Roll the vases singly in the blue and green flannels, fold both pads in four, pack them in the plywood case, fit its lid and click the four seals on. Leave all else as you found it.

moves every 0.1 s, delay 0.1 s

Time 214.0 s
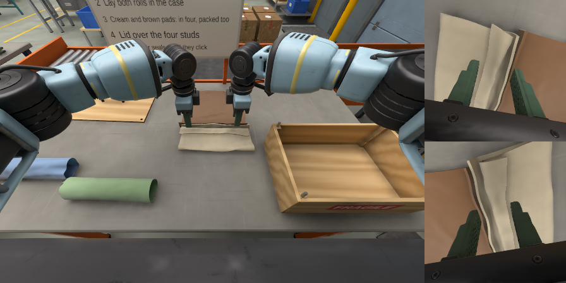C553 R524594351500600500501500400039e581530300 L480597350500600499495501600041e424537300 E500553

R508475496 L481486492500488500503
R509476493 L478488489500488500500
R511477492 L475490487500489500500
R511481492 L476493486500490500500
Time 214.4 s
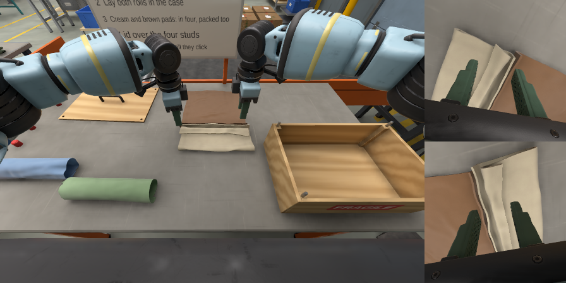C553 R528584349500600500501500400039e585524298 L471591346500600500477500597044e414533297 E500553

R510484493 L480496488499492500500
R508489494 L485498491499494500500
R506492496 L489499493500496500500
R503496498 L494500496500498500500
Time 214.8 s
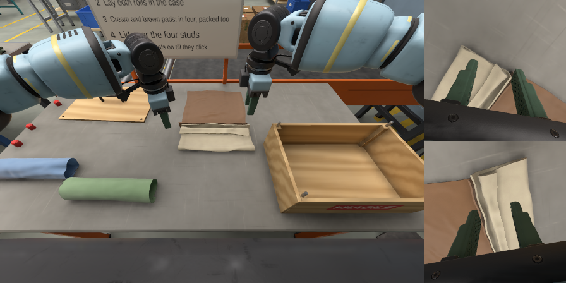C553 R532577346500600500501500400039e591520296 L463589341500600500466500594044e404532293 E500553

L498500499
hold
hold
hold
R496505498501500500497 L508501500501502500497e506497503
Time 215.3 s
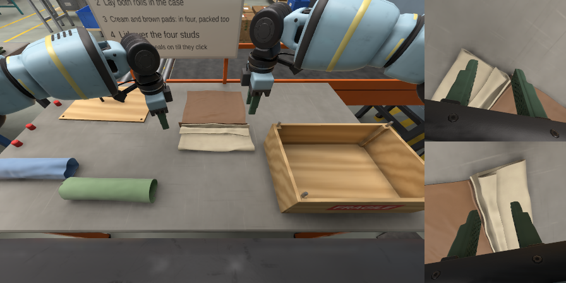C553 R532577346500600500500500400039e592520296 L462589340500600500465500594044e402532292 E500553

R492510496502500500494 L517502499501504500494e511496505
R489517494502500500495 L527504499502507501500
R487521494503500500494 L532507499503509501494
R486523494503500500494e496506502 L531510499503510500500
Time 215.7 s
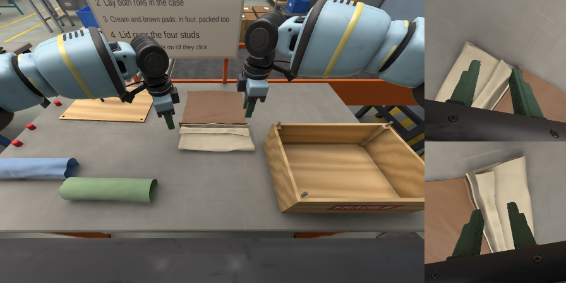C553 R529581344500600502500502400031e591521296 L469590340499600501471498596038e407531294 E500553

R488523494503500500493e494506503 L528511499503510500494
R489523495503500500500e495509503 L524513500503510500500
R491524497503500500494e495510503 L520515500503510500494
R495526498503500500500e498511502 L514517500503510501500
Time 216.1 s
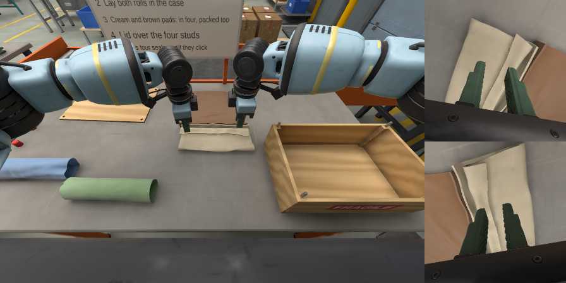C553 R524591342500600507500507400020e589525297 L481595340500600506486494599026e416534298 E500553

R497524499503500500500e498511502 L509516500503509501494
R498524499e499511501 L504519500502506500500
R499525499 L501522500
R500522501 L500521500
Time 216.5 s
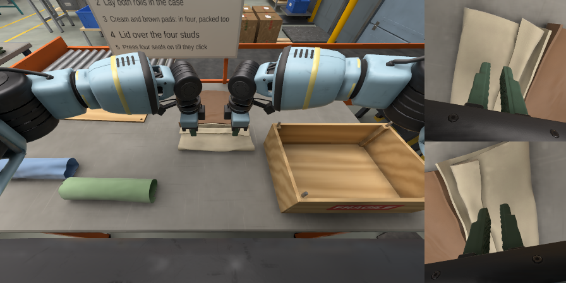C553 R522602341500599510500510401014e588529298 L486603340500600510499490600014e419537299 E500553

R500519501 L500519500
R500514500 L500516500
R500510499 L499511500
R500505500 L499506500
